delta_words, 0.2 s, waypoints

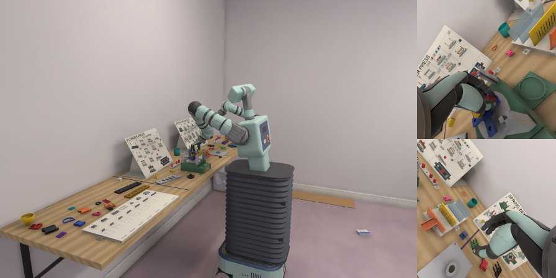R 54 437 2379, 0 100 0, -97 0 23, 35, tips 12 15 104, 20 63 105, 5 63 105. L -91 581 2043, -1 100 -5, 92 -1 -39, 5, tips 13 -30 104, 21 -46 105, 5 -49 105. Base. Camera 687, 0 22 97, 100 -1 0

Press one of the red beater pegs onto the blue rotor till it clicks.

R right 1 up 1 tipright 1 close 1t500500500i500500500m500500500 L up 1 near 1 tipaway 0 open 5t500504500i500500499m500497500 B500499500
